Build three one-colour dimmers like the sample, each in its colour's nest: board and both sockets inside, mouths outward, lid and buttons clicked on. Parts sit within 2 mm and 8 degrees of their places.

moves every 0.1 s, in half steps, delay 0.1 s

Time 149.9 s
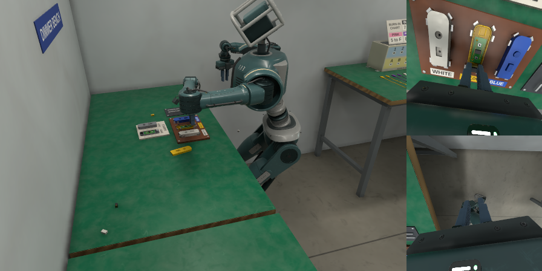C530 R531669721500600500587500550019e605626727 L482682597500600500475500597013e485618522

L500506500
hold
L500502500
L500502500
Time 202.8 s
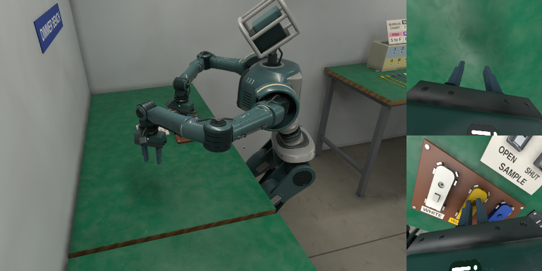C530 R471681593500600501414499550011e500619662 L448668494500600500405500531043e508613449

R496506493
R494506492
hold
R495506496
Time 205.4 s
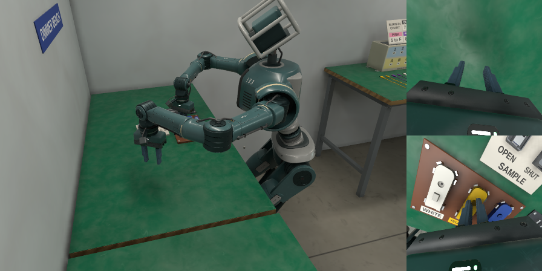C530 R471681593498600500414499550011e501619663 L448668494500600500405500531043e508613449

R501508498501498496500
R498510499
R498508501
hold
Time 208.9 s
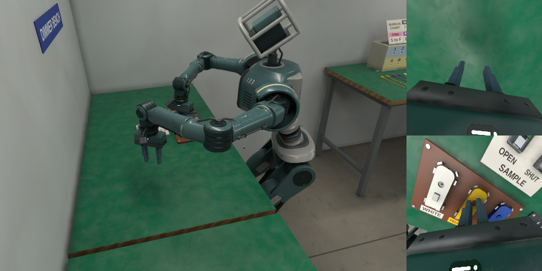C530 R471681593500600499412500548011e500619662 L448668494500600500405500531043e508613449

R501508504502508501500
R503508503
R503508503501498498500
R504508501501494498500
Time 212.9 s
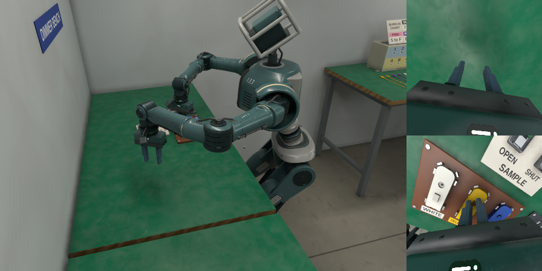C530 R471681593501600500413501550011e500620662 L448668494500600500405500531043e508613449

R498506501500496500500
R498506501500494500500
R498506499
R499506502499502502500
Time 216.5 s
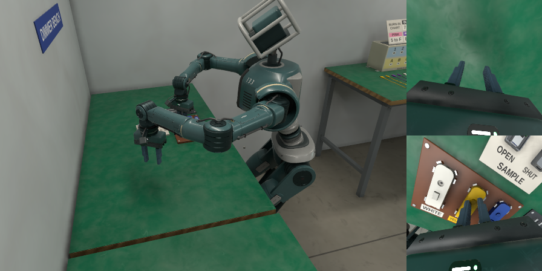C530 R471680594500600501413500550017e500619662 L448668494500600500405500531043e508613449

hold
hold
R500500500500500500489
hold
hold
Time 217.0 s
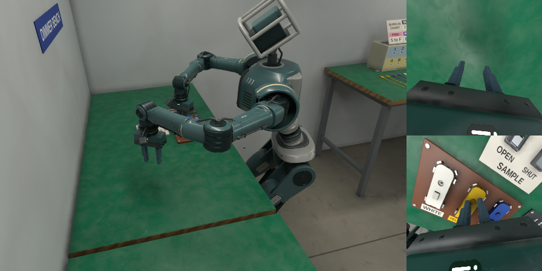C530 R471679594500600501413500550012e500619662 L448668494500600500405500531043e508613449

hold
hold
R500504500
R500506500
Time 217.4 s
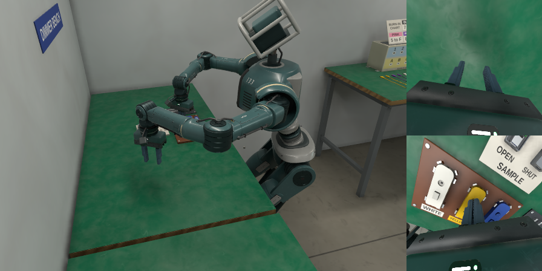C530 R471679594500600501413500550001e500619662 L448668494500600500405500531043e508613449

R500508500
R500510500
R500512500
hold
R499512502
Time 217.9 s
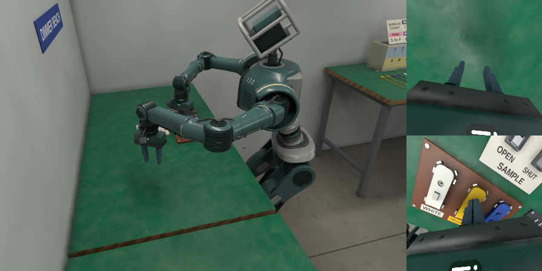C530 R471680593500600501413500550001e500619662 L448668494500600500405500531043e508613449

hold
hold
R499496502
R494480507501502498532
R466468530500508500500
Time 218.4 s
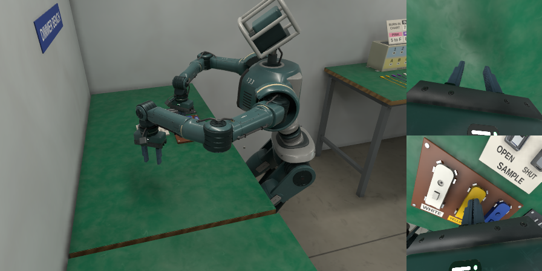C530 R471679594500600501413500550002e500619663 L448669494500600500405500531043e508613449

R439472557500516500500
R422484571500528500500
R416494577500536500500
R418498578500540500500
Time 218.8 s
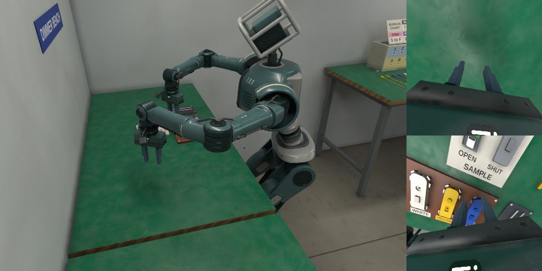C530 R457674606501600500422500563033e503617665 L448668494500600500405500531043e508613449

R418500578502542501500
R417500575501540502500
R417504573501540502500
R422518571499538502500
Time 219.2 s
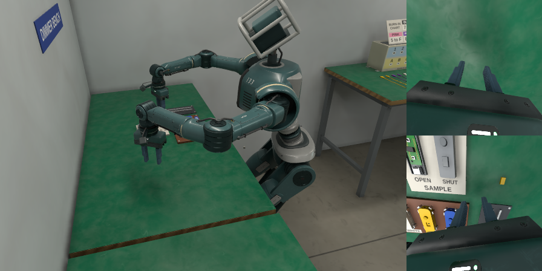C530 R439674623501600500445500584033e502617665 L448668494500600500405500531043e508613449

R431534565500536500500
R451538544502528501500
R475534522501518502500
R492522506501508502500
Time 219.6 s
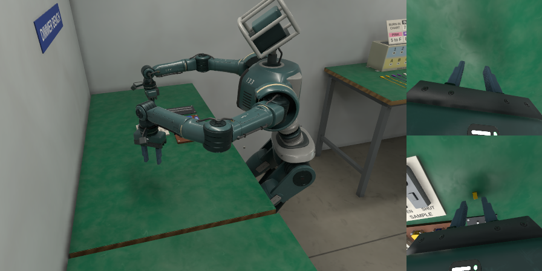C530 R426680635501600500467501594033e497620658 L448668494500600500405500531043e508613449

R498508501
hold
hold
R497506497499500502488
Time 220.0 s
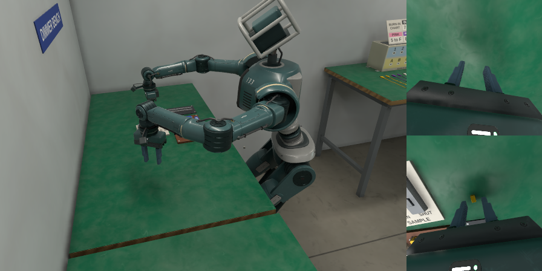C530 R425682636501600500469500595033e497622657 L448668494500600500405500531043e508613449

R495514494499498502500
R497516495
R499516498
R500514500
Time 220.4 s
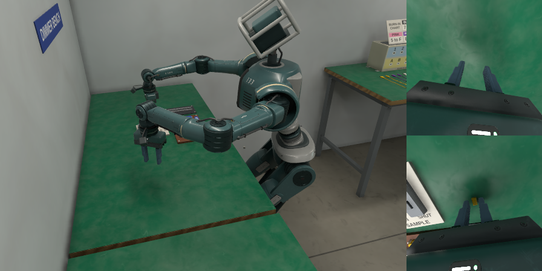C530 R425685635500600500468500595021e497623656 L448668494500600500405500531043e508613449

R500510500
hold
hold
R500500500500500500485
hold
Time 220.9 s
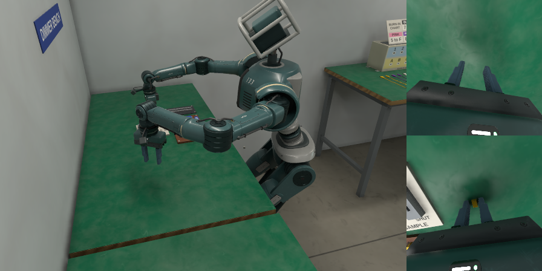C530 R425687635500600500468500595021e497624656 L448668494500600500405500531043e508613449

hold
hold
hold
hold
R500500500500500500496
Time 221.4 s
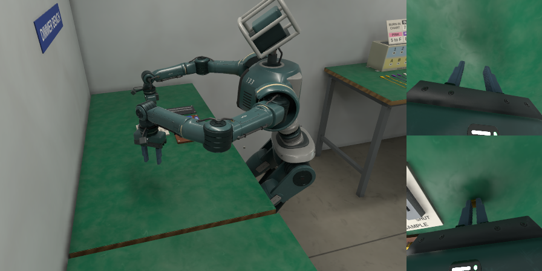C530 R425687635500600500468500595010e497624656 L448668494500600500405500531043e508613449

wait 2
R502482499
R510460495
R532442478500502500500
R557436456
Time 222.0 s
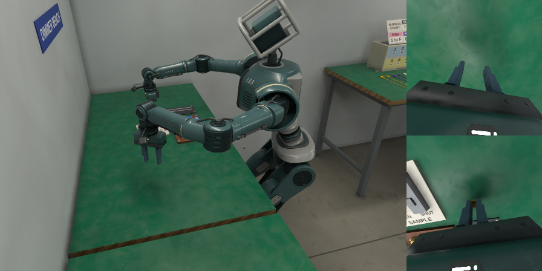C530 R427681634500600500468500595010e497622658 L448668494500600500405500531043e508613449

R577454439500502500500
R592478429500504500500e525482535
R597494427499504498500
R600500425499504498500
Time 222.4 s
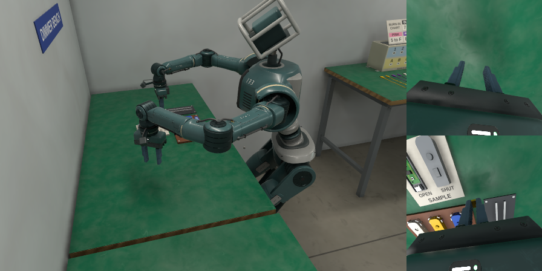C530 R444673620499600501470499596010e503617666 L448669494500600500405500531043e508613449

R600500425499504498500
R598502425499504498500
R596508424
R590516431498502499500
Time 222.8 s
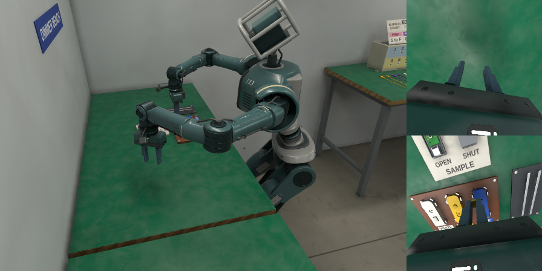C530 R466673604500600500473499596010e505616669 L448668494500600500405500531043e508614449

R564524452498504499500
R538526472
R517518486
hold
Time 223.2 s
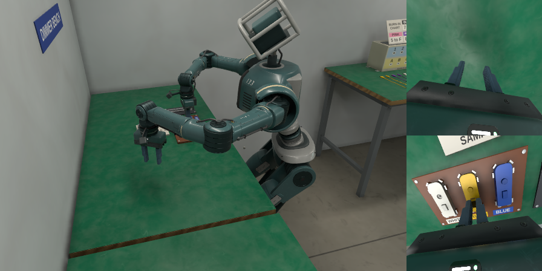C530 R478677595500600500475500597010e503618666 L448668494500600500405500531043e508614449

hold
hold
R500506500
R502512501
R502512501
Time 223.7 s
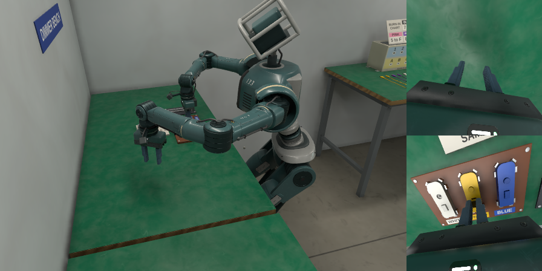C530 R478678595500600500475500597010e503619666 L448668494500600500405500531043e508614449

R500508500
R500506500
R500506500
R500508500
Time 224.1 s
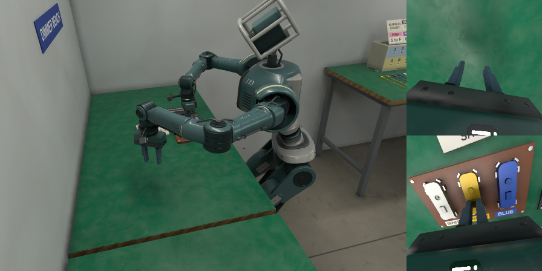C530 R478680595500600500475500597010e503620666 L448668494500600500405500531043e508614449

R500508500
R500510500
R500510500
hold
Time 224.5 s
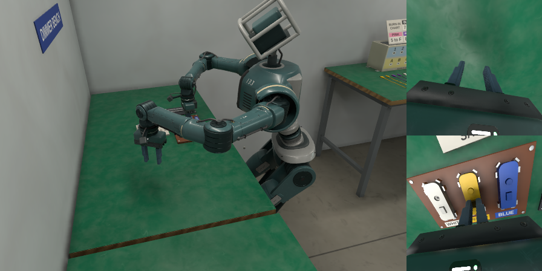C530 R478681595500600500475500597010e503620666 L448668494500600500405500531043e508614449

hold
R500504500
R500500500500498500510
R500500500500498500507
R500500500500500500500
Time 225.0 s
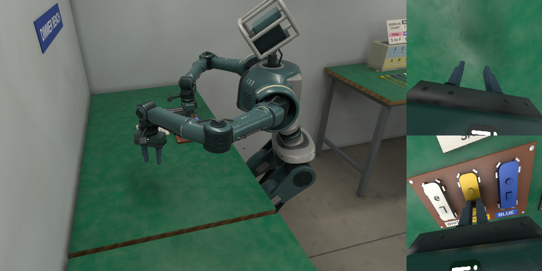C530 R478681595500600500474500597010e503620666 L448669494500600500405500531043e508614449

hold
hold
hold
R500482500 L504482495500496500540
R503458503500502500500 L512462487500490500540
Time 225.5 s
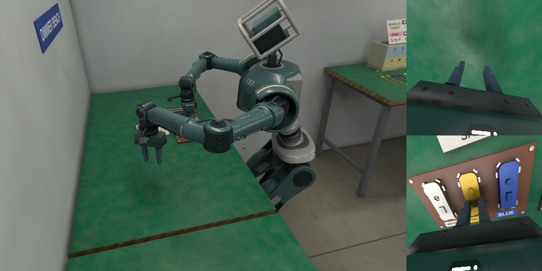C530 R478680595500600500474500597017e503620666 L448668494500600500405500530043e508614449

R515432519501512498500e514460515 L528438469500480500540
R530416538502524494540 L545426449500474500540
R548428562502542488540 L561448429500470500537e569484450
R563452582501560484540 L576480412500468500500
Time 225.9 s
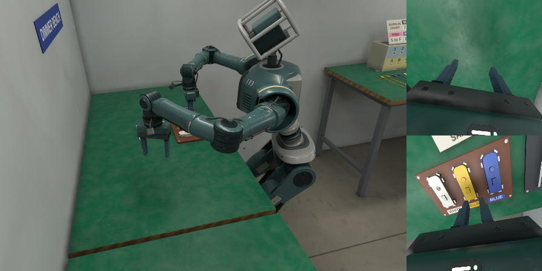C530 R483665601503600500487500599027e507613670 L455654485499600500401499515076e515610444

R571478592499570483540 L584496406501470498500
R572494593495574482540 L585500411501470498500
R574500595493576481540 L588502409499468498500
R574500593493574483540 L589500412498470499500
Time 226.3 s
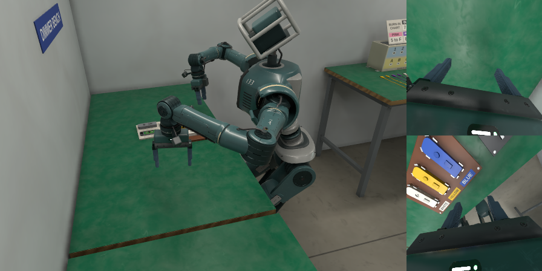C530 R498660621514599493540501592063e527613686 L474653465499600501400499491100e536612431

R574500593490574484532 L591500412500470500500
R571500590488572486500 L592500415501468498500
R567502589485572487500 L594502417499468498500
R562502585486568490500 L596502418499468498500
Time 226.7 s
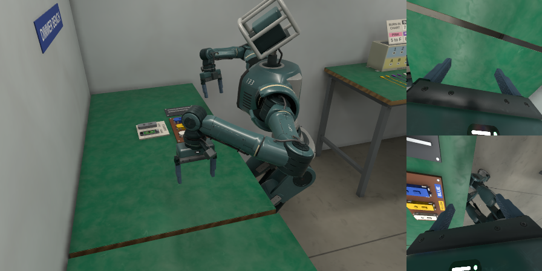C530 R513660641516596475582501557099e561618696 L494653446499600500406500467100e560619427

R548500564490550493500 L596502422501470498500
R529500542493532494500e568516483 L598502423501470498500e606502521
R514502523497516497500 L602502424500468500500e612470531
Re511504497 L601502428498470499500e604450542
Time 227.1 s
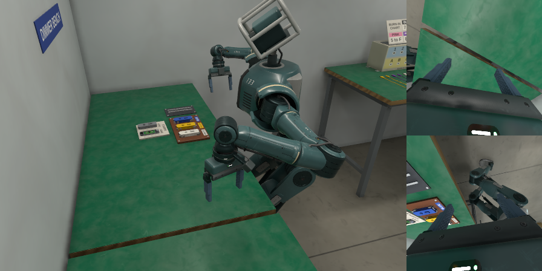C530 R522660653510593464597500526100e588622693 L516653428500600501416500446100e584623430

L602500430499470498500e598434550
L602500432500470500500e579442551
L604498433500468500500
L607500436500468500500
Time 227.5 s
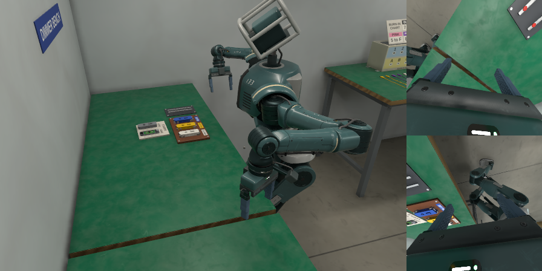C530 R522660654510593463597500525100e589623692 L539653413500600500431500427100e605611440

L608502440500470500500
L608500440500470500500e538502534
L611500441501468498500e531504530
L610502445499468498500e525502526
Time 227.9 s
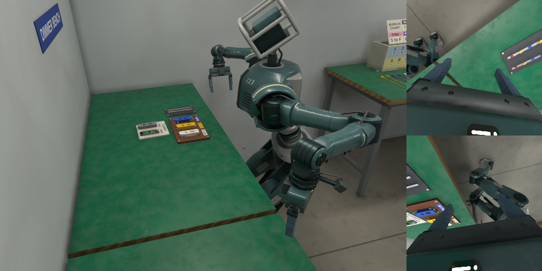C530 R523660654510593464597500525100e589623692 L563653399499600501451500413100e616609449

L614502448498470499500e522502523
R500500500 L613502450500470500500e514496517
L612504452500468500500e508500509
L611512456501468498500e502504501
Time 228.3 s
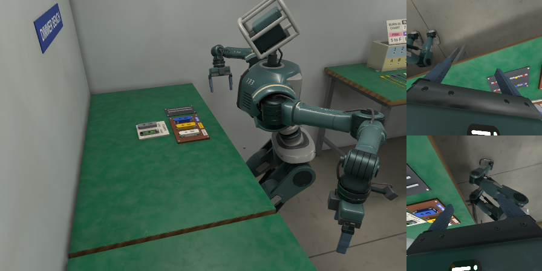C530 R523660653510593464597500525100e589623692 L588653388499600500473500404100e621609454

L596542464501470498500e501514498
L571570471498472499500e501528496
L544568480498478499500e501530498
L520548489499486498500e499528496
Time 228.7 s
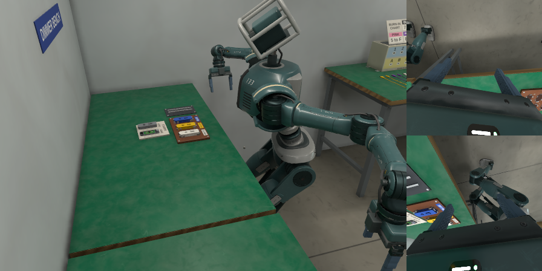C530 R522660653510593464597500525100e589623692 L608664380499600500495500400100e621613454

L507524496e500514500
hold
L500502500500500500500
hold
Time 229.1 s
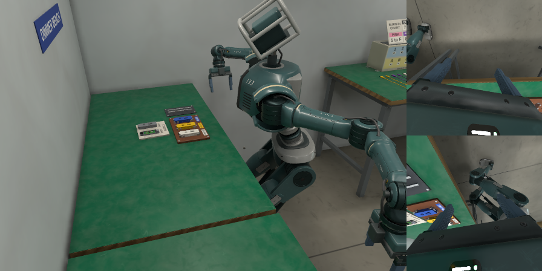C530 R522660653510593464597500525100e589623692 L609668380501600500499500400100e621616453

L498498501500502500460
L493480502500506500460
R500500500 L488460505500512500460
L467436513500524500460
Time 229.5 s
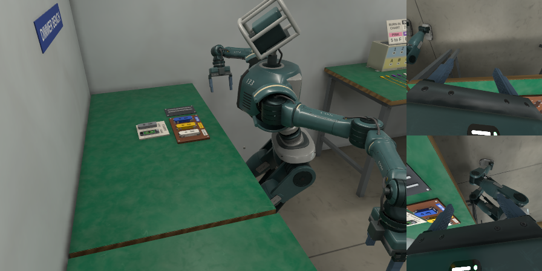C530 R522660653510593464597500525100e589623692 L608665380500600500496500400086e621615454

L443424525500534500500
L414448537500538500500e502478507
L394482548500540500500e503502503
L386498552500540500500
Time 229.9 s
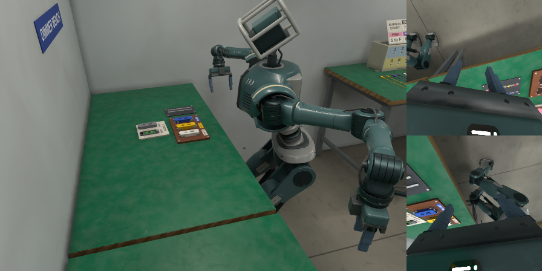C530 R522660654510593464597500525100e589623692 L593653386501600500471500404050e622609455

L386500554502540501500
L385502557502540501500
L385502557499538502500e478508475
L386500560499538502500e470506468
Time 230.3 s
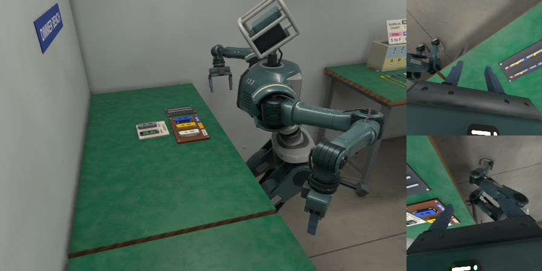C530 R522660653510593464597500526100e589623692 L568653399501600500443500418050e620609453

L388500560502538501500e465502464
L390500561502540501500e452504457
L389500565501540502500e445506454
L391500565501540502500e438502454
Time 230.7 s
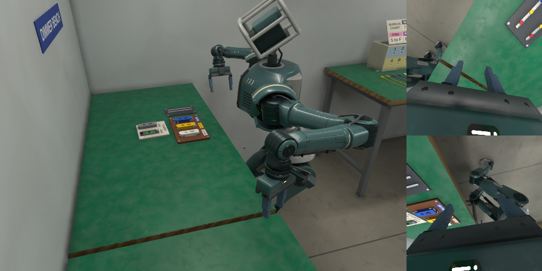C530 R522660653510593464597500525100e589623692 L543653412501600500421500439050e612610445

L393500566500538500500e426500453
L394500567500538500500e420508453
L404502561500536500500e418512459
L430510544499528502500
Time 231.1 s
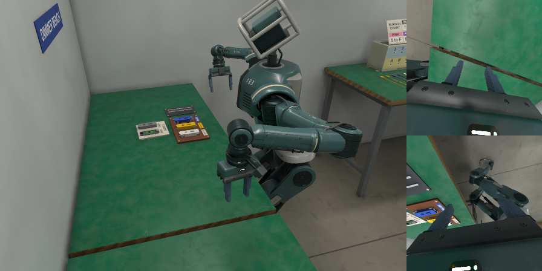C530 R522660653510593464597500525100e589623692 L520653427501600500407501464050e596611434

L458518529501518502500
L481512513
hold
L500500500500500500500
